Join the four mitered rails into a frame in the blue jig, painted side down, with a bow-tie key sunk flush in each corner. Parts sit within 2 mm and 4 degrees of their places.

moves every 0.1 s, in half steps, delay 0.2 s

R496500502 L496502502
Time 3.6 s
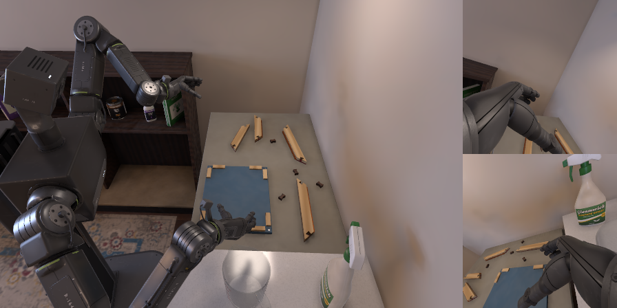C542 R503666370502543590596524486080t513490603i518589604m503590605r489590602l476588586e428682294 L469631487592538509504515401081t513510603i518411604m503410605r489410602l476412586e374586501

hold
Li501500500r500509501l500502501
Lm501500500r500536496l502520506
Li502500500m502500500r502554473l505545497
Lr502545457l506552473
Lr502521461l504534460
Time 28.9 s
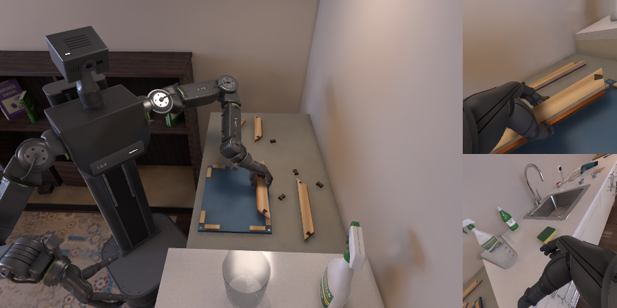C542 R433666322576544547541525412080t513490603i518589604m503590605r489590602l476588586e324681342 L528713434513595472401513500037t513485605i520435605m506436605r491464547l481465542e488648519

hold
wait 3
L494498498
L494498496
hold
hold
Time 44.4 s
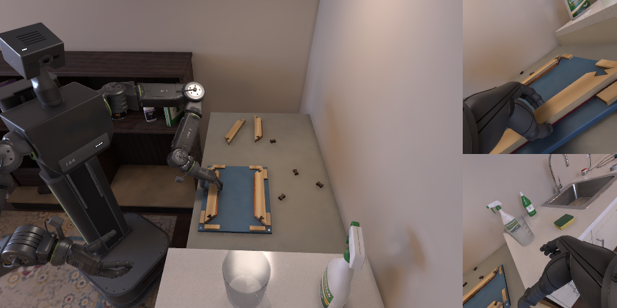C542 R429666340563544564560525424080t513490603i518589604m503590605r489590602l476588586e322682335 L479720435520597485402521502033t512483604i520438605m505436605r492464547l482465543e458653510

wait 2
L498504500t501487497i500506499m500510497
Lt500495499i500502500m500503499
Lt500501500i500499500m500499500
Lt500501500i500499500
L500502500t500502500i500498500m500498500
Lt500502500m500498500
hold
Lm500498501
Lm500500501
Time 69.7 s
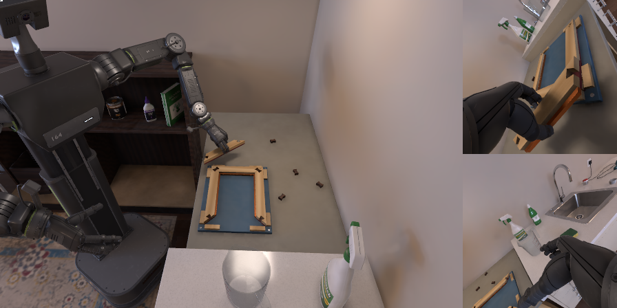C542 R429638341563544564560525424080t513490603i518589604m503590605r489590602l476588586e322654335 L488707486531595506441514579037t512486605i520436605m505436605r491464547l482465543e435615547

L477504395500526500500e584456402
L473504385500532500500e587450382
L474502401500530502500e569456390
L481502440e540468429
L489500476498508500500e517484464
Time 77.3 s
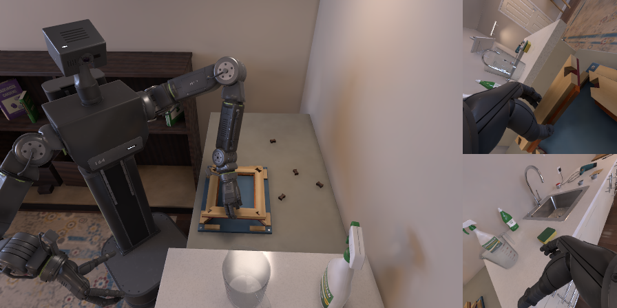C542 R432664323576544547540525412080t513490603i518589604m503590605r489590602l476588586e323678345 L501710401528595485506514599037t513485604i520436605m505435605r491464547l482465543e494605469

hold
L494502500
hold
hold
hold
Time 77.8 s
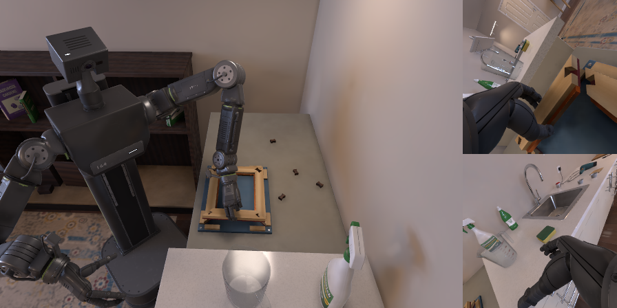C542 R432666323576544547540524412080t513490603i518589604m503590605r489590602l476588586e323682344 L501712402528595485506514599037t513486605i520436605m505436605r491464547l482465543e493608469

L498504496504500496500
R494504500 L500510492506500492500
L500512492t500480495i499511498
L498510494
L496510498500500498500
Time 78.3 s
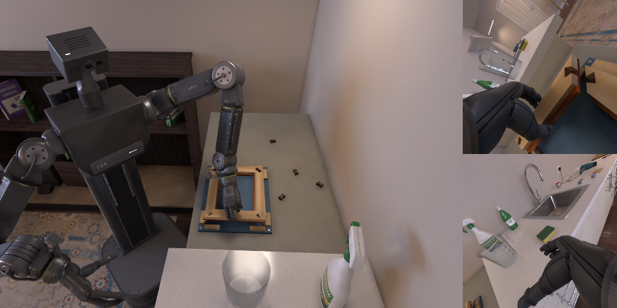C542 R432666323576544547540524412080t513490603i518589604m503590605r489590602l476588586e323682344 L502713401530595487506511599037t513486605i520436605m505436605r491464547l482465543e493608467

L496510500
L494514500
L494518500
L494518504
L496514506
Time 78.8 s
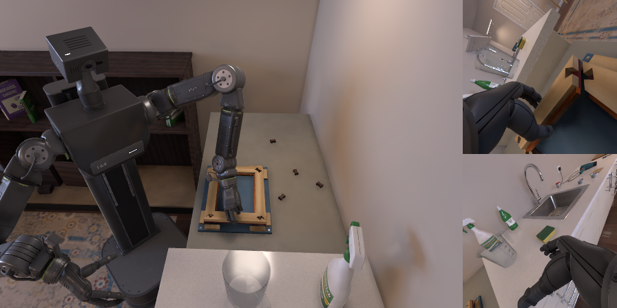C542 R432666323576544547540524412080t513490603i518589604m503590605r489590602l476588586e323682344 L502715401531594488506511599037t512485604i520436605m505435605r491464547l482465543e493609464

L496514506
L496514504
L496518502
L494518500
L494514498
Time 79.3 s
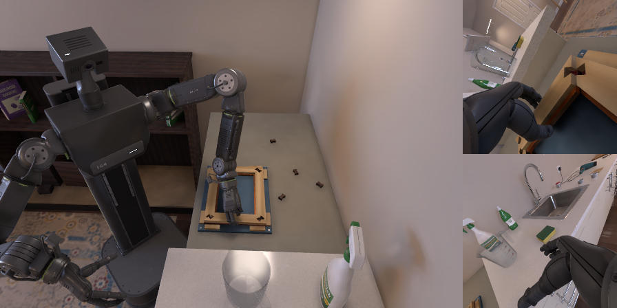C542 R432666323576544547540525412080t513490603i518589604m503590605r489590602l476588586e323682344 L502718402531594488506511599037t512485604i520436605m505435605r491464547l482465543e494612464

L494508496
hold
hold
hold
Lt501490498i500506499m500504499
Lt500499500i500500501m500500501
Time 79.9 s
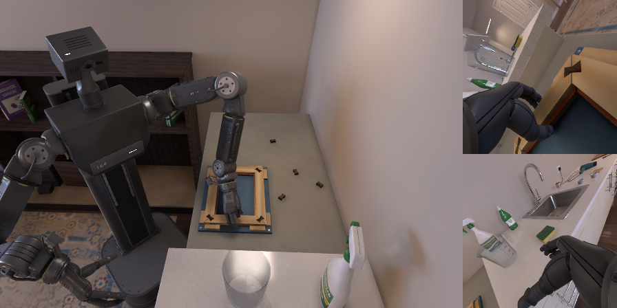C542 R432666323576544547540525412080t513490603i518589604m503590605r489590602l476588586e323682344 L502721401531594488506511599038t512486604i520436605m505436605r491464547l482465543e495614462

Lt500501500i500499500m500499500
Lt500501500i500498500m500498500
Lt500501500i500498500m500497500
Lt500502500i500497500m500497500
Li500499500m500499500
Lt500502500
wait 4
L496502500
hold
hold
L496476500
L496448500498500500500
L498414502494498500500r500501502l500501502e487452556
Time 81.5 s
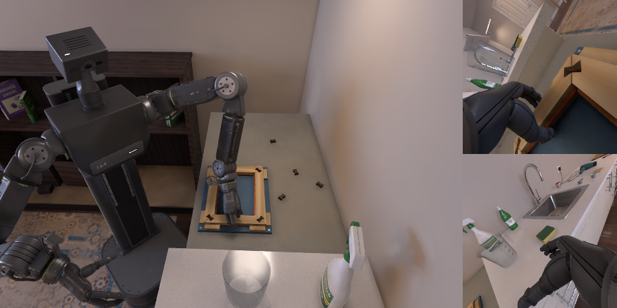C542 R432666323576544547540525412080t513490603i518589604m503590605r489590602l476588586e323682344 L502721401531594488506511599044t512490604i520433605m505432605r491464547l482465543e495614462

L500394506488494500500i500499500m500499500r500501503l500501503
L504382512484492500500t500499500r500501506l501502505
L508378516482492500500l500500503
L512380520480492500500r500500502l500500503
L515380524480492500500r500500502
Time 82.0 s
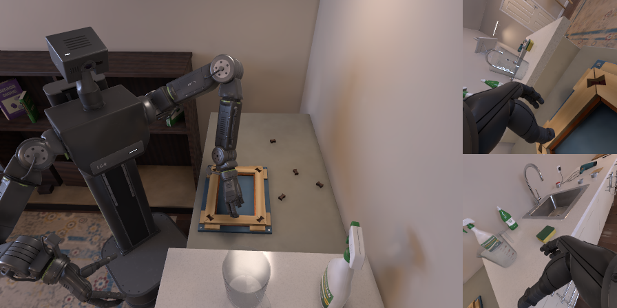C542 R432666323576544547540525412080t513490603i518589604m503590605r489590602l476588586e323682344 L503704402532593484504516599046t512490604i520432605m505432605r491465550l482466546e491602472

L521384531480492500500
L527386539478492499500l501500501e461488609
L533392547478492497500r500500502e463504611
L541400557476490495500e467524617
L550414567474488495500l500501501
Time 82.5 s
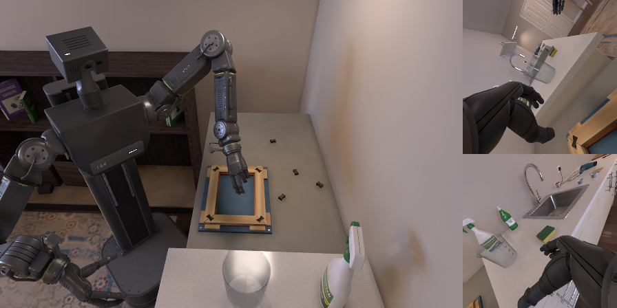C542 R432666323576544547540525412080t513490603i518589604m503590605r489590602l476588586e323682344 L508678407533590472498531595045t512490604i520432605m505432605r491466554l481466549e481593495

L556428575472486495500r500501501
L556452575472486493500
L550472567472488493500
L533490545
L516498520490496498500
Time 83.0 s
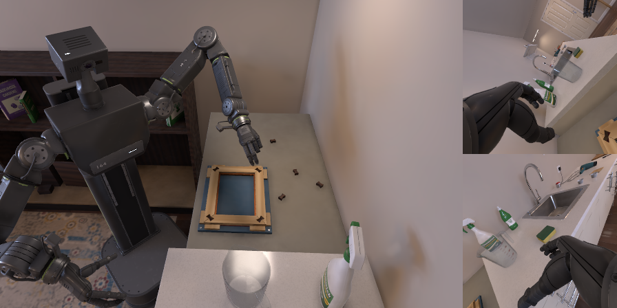C542 R432666323576544547540525412080t513490603i518589604m503590605r489590602l476588586e323682344 L519660421539582458492549587045t512490604i520432605m505432605r491466556l482467550e472601521

hold
L498502500500498498500
hold
hold
hold
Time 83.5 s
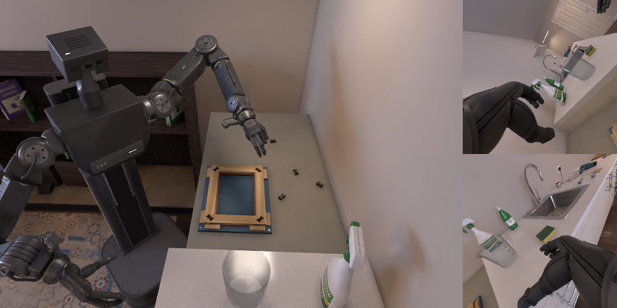C542 R432667323576544547540525412080t513490603i518589604m503590605r489590602l476588586e323682344 L524659426541577452490556582045t512490604i520432605m505432605r491467556l482467550e471611530

R494498500 L494496500
R494488500e528490491 L494484500e518512498
R494472498e528474493 L494470500e518496498
R494456500e528456493 L494452500e518480498
R494442500e530446491 L494438500e516466496
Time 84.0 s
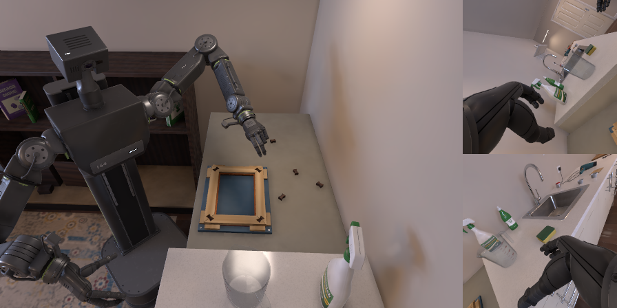C542 R432666323576544547540525412080t513490603i518589604m503590605r489590602l476588586e323681344 L524658426542577453490556582045t512490604i520432605m505432605r491467556l482467550e470609529

R494436500e530444489 L496434500e516462496
R494440500e530446489 L496438500e516464496
R494446500e530450491 L496444500e518470496
R494452500e528452493 L494448500e520472496
R494452500e528450493 L494448500e520472496
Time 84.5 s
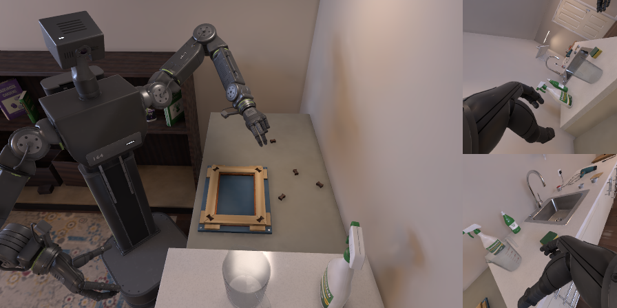C542 R432654323576544547540525412080t513490603i518589604m503590605r489590602l476588586e324670344 L524646426542577453490556582045t512490604i520432605m505432605r491467556l482467550e470599530

R494452500e528450493 L494450500e520470496
R494450500e530450493 L494448500e520470496
R494452498e530452493 L494450500e522470497
R494462498e526454497 L494458500e524476497
R494476500 L496474500e524490497
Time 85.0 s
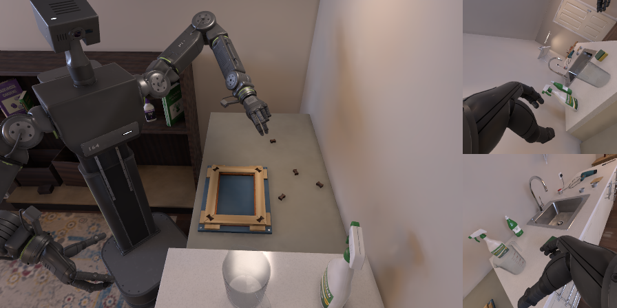C542 R432643323576544547540525412080t513490603i518589604m503590605r489590602l476588586e323659344 L524635426542577453490556582045t512490604i520432605m505432605r491467556l482467550e470588530

hold
R494500500
L494498500
hold
R492502500
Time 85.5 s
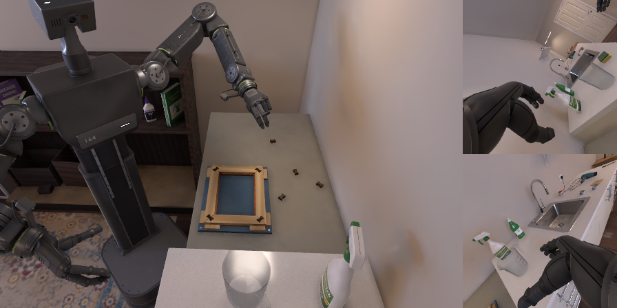C542 R432637323576544547540524412080t513490603i518589604m503590605r489590602l476588586e323653344 L524630426542577453490556582045t512490604i520432605m505432605r491467556l482467550e470581530

hold
hold
Rr500497501
Ri501500500m501500500r500480500l501490505
Ri502500500r501451484l504464503
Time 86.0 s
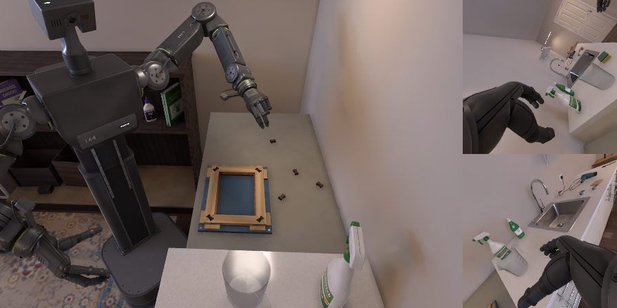C542 R432637323576544547540525412080t513490603i518589604m503590605r489590602l476588586e323653344 L524630426542577453490556582045t512490604i520432605m505432605r491467556l482467550e470581530

Rm502500500r502449462l506447484
Rr502467457l505457462
Rl502481463
Rl500498478
Rr500500498l500500495
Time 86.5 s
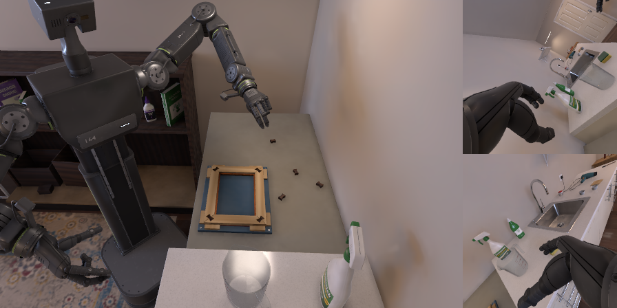C542 R432637323576544547540525412080t513490603i520589604m505590605r491534564l482532564e323653344 L524630426542577453490556582045t512490604i520432605m505432605r491467556l482467550e470581530

R494504500498500500500r500500497l500500497
R500512506490494504500r500501497
R514528520470484513500
R527550541443470525500r500500499e551492479
R537572557415454534500e559484473
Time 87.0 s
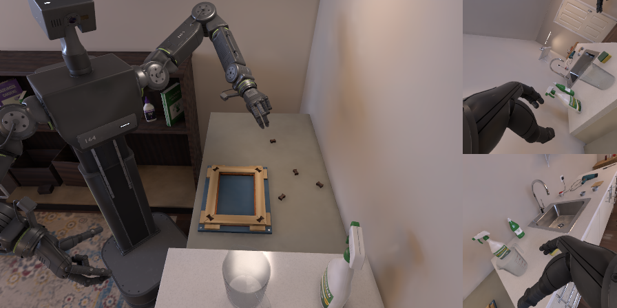C542 R432638323575547547541522412080t513489603i520589604m505590605r492534556l482532550e323653344 L524630426542577453490556582045t512490604i520432605m505432605r491467556l482467550e470581530

R538588567393438543500e563478470
R532596569381428549500e567476468
R520594563377424549500e567474470
R509584552385426545500e561476475
R499566538403436538500e554482481
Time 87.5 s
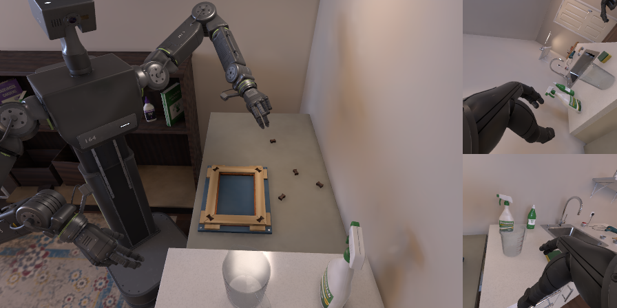C542 R440656335541589522572483433080t513489603i520589604m505590605r492534556l482532550e328649340 L524630426542577453490556582045t512490604i520432605m505432605r491467556l482467550e470581529

R495546526431452528500e548486485
R494528514460472517500e542496491
R496514506482486508500e536498493
R496506502
hold
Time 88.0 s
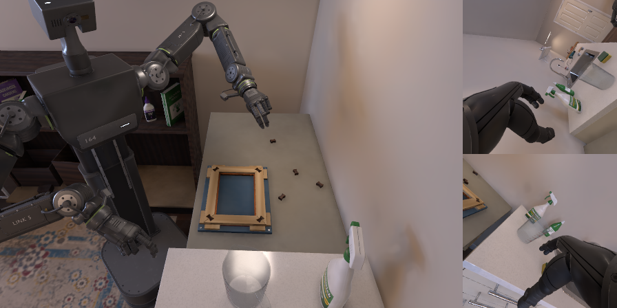C542 R440667340519596478595476478080t513489603i520589604m505590605r492534556l482532550e333644337 L524630426542577453490556582045t512490604i520432605m505432605r491467556l482467550e470581529

hold
hold
hold
R494502500
R490504500
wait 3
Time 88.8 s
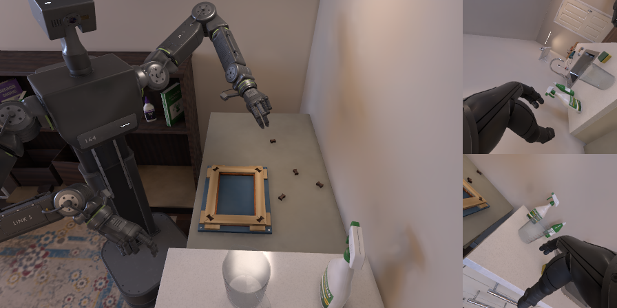C542 R440667340519595477595477480080t513489603i520589604m505590605r492534556l482532550e333643336 L524630426542577453490556582045t512490604i520432605m505432605r491467556l482467550e470581530

hold
R496502498 B500500502
B499499508
B497499518
B495498529
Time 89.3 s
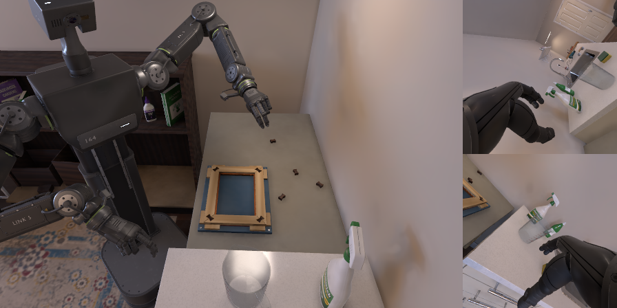C542 R440668341519595477595477480080t513489603i520589604m505590605r492534556l482532550e333643336 L524630427542577453489556582045t512490604i520432605m505432605r491467556l482467550e470581530

B493497540
B491496550
B490495558
B489495565
B488494571
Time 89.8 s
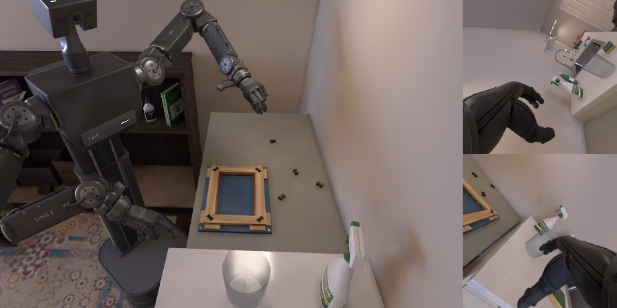C542 R451668352522595480597477494080t513489603i520589604m505590605r492534556l482532550e344643333 L523630450548577459478556580045t512490604i520432605m505432605r491467556l482467550e457581542

B487494576
B486494579
B486494580
B486493580
B487493579
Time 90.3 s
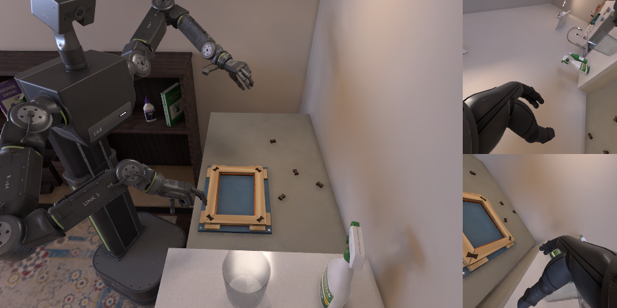C542 R469668380526595486595477520080t513489603i520589604m505590605r492534556l482532550e370643332 L511630493558577474457556571045t512490604i520432605m505432605r491467556l482467550e424581563

R496502496 B487494576
B488494570
B489495564
B490495558
B490496550
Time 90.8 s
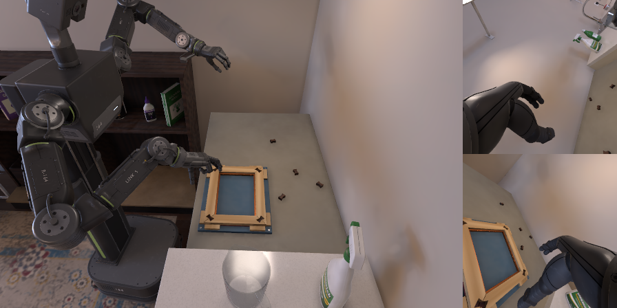C542 R478667411529595494586476545080t513489603i520589604m505590605r492534556l482532550e398643338 L488629531563577491439556556045t512490604i520432605m505432605r491467556l482467550e385581575

B492497539
B495498528
B498499517
B500500507
B503499506
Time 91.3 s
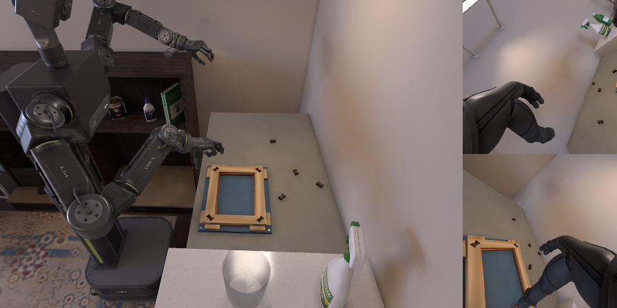C542 R480668429530596499578477558080t513489603i520589604m505590605r492534556l482532550e415644348 L471630549563577500431556546045t512490604i520432605m505432605r491467556l482467550e361585579

B506497515
B510495527
B514493538
B517492548
B520491556
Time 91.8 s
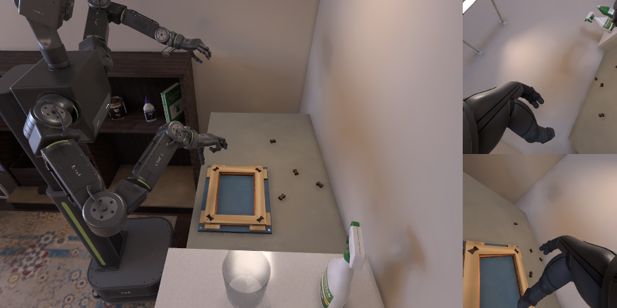C542 R484668435530595501574476563080t513489603i520589604m505590605r492534556l482532550e423644351 L468629554563577505429556542045t512490604i520432605m505432605r491467556l482467550e357584578

B522490564
B524489571
B526488576
L484500514 B528488578
L488500510 B529487580
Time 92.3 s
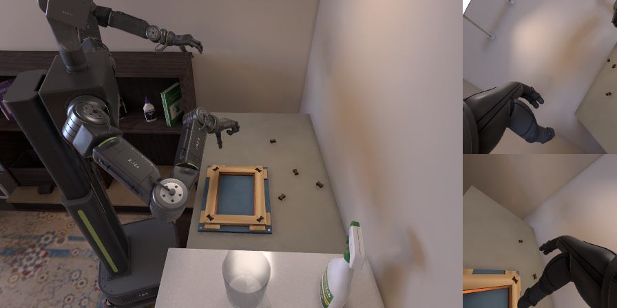C542 R497667462529595508558476578080t513489603i520589604m505590605r492534556l482532550e455645365 L455630573561577519421556525045t512490604i520432605m505432605r491467556l482467550e338587572

B529487580
L480502510500498500500 B529487579
B527488576
L478502507 B525489571
B523491565
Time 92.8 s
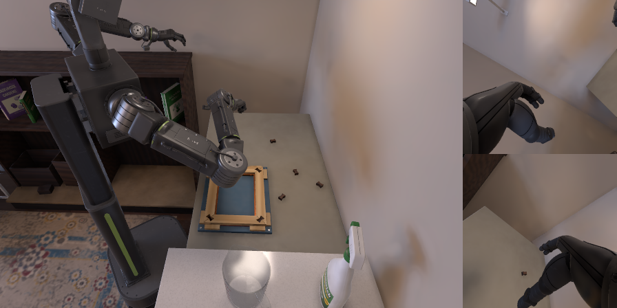C542 R506668498525595516532476592080t513489603i520589604m505590605r492534556l482532550e493644394 L432629593552577536417556500045t512490604i520432605m505432605r491467556l482467550e319588557

B520491557
B516492549
L482500502 B513494539
B509496529
B506497518
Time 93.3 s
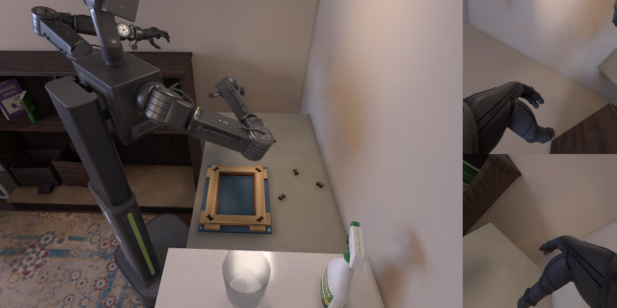C542 R504667524521595521512476596080t513489603i520589604m505590605r492534556l482532550e515645424 L411629600543577547419556483045t512490604i520432605m505432605r491467556l482467550e309588542

L475510525
L476500509
hold
L478494495
hold
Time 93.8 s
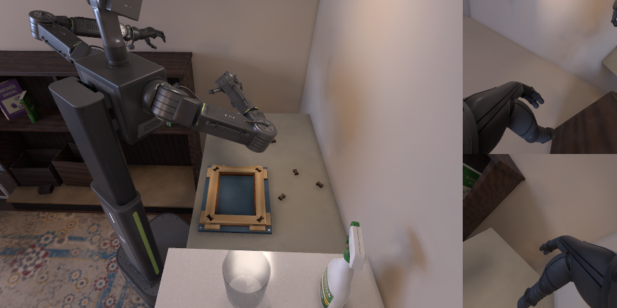C542 R502668533520595521508477597080t513489603i520589604m505590605r492534556l482532550e519645436 L406630605541578548419555479045t512490604i520432605m505432605r491467556l482467550e307591541

hold
L480502510500498498500
hold
hold
hold
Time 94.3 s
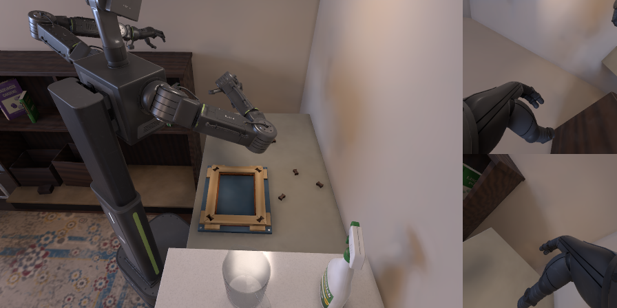C542 R502668532520595522508476597080t513489603i520589604m505590605r492534556l482532550e519645436 L406630605541578548420555479045t512490604i520432605m505432605r491467556l482467550e307591541

hold
L478500505500498500500
hold
R500498500t500503501i500494501m500497500 L480500504
R522498497496494502500t500509501i500488501m500491500
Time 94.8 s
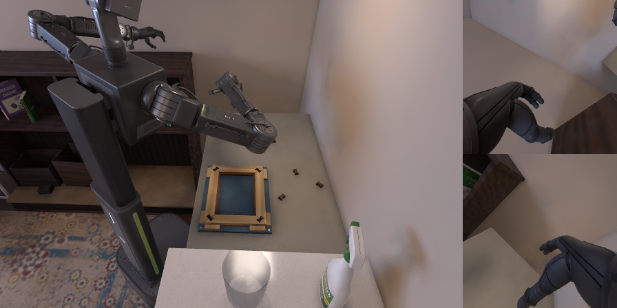C542 R502668532520595522508476597080t513489603i520589604m505590605r492534556l482532550e519645436 L406630604540578548420555478045t512490604i520432605m505432605r491467556l482467550e307591540

R548502491494488504500t500512501i500486501m500488500
R576520490492482504500t500512500i500488500m500488500 L482498504
R592542486494480504500t500511500i500489500m500488500
R596562486494480502500t500512500i500489500m500488500
R594574484496482500500t500514500i500489500m500488500
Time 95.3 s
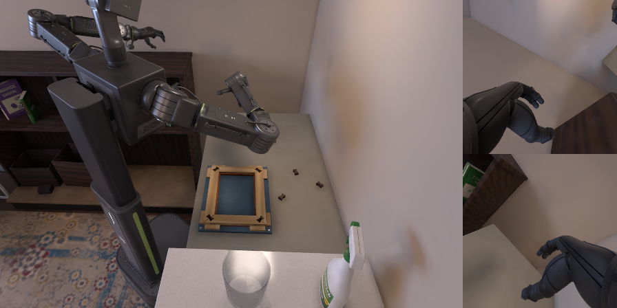C542 R511669530517597519501480598059t513503604i520573606m505576605r492534556l482532550e520642432 L406629604540578548420555478045t512490604i520432605m505432605r491467556l482467550e307590540

R590582484496484498500t500512500i500489500m500488500
R586586486494484498500t500510500i500494500m500490500
R582590488490484500500t500503500i500496500m500495500
R578592490486484504500t500503500m500497500
R574596490482484508500t500503499i500497499m500498499r500500499
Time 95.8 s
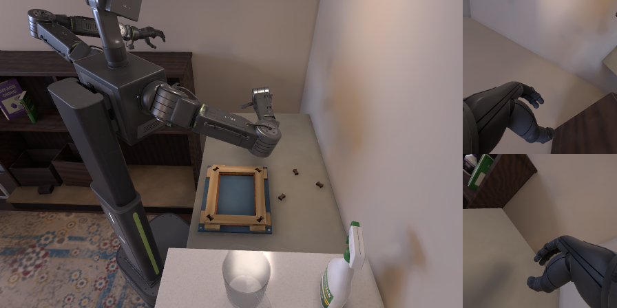C542 R532685527514597518488484598026t513519605i520558606m505559605r492534556l482532550e521640426 L406629604540578548419555478045t512490604i520432605m505432605r491467556l482467550e307590540

R568598492480484512500t501512497i499493498m500493498r500500498l501501498
R558598493480482514500t500501500i501500500m500499500r500501500l501500500
R546594493482484514500i500502501m500501501r500500501 L480500504
R528580495486486512500r500500501
R514564494490488508500
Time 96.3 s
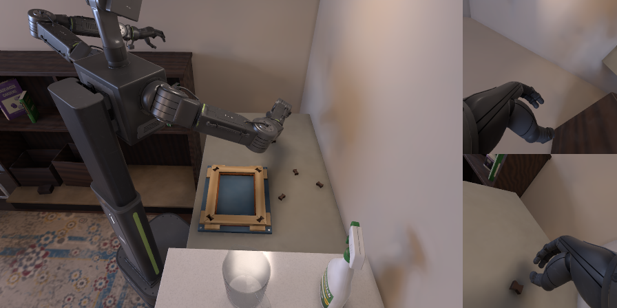C542 R548706525505600506477496597016t513526604i520554605m505554605r492534555l482533549e519645436 L406629604540578548419555478045t512490604i520432605m505432605r491467556l482467550e307590540

R502538496494492504500
hold
hold
hold
hold
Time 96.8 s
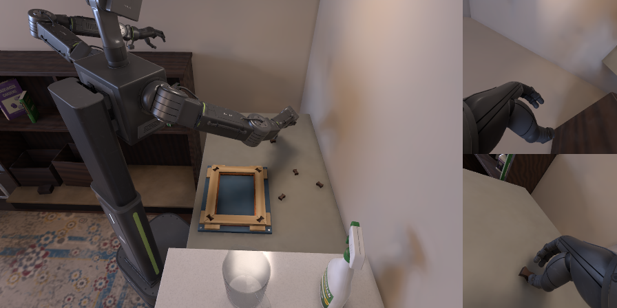C542 R551716524500600500470500596021t513522604i519556606m505556605r492534556l482532550e515649449 L406630604540578548419555478045t512490604i520432605m505432605r491467556l482467550e307590540

hold
hold
hold
R490496502
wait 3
R494502498
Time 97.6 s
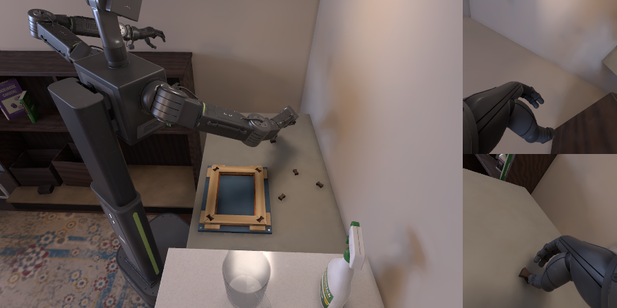C542 R551716525500600500470500596021t513522604i519556606m505556605r492534556l482532550e515649449 L406630604540578548419555478045t512490604i520432605m505432605r491467556l482467550e307590540

R496518496
R496536494
R496534494
R494522496
R494510498
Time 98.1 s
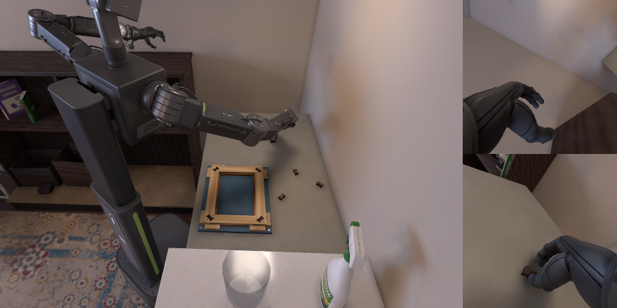C542 R551720524500600500470500596021t513522604i519556606m505556605r492534556l482532550e514650451 L406630604540578548419555478045t512490604i520432605m505432605r491467556l482467550e307590540

R492506498
R492504498
hold
hold
Rt500503500i500496500m500497500
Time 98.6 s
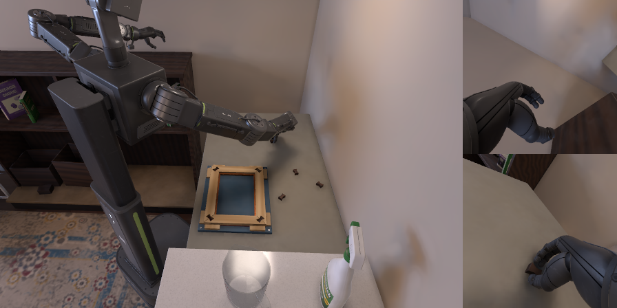C542 R551723524500600500470500596021t513522604i519556606m505556605r492534556l482532550e512652453 L406630604540578548419555478045t512490604i520432605m505432605r491467556l482467550e307590540

Rt500505500i500494500m500495500
Rt500505500i500494500m500494500
Rt500505500i500493500m500494500
Rt500504500i500494500m500494500
Rt500499500i500496500m500496500
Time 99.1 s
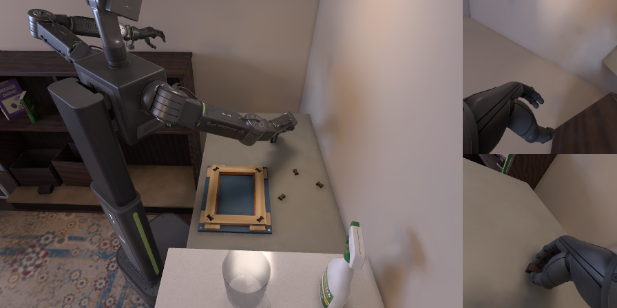C542 R551723525500600500470500596012t513526605i520551606m505551606r492534556l482532550e512652454 L406630604540578548419555478045t512490604i520432605m505432605r491467556l482467550e307590540

Rt500505498i500497498m500498498
Rt501511496i499496497m499497497r500500498l500501499
Rt501515495i499496497m499496497l500500498
Ri499495498r500500497
Rt501512496l501500498
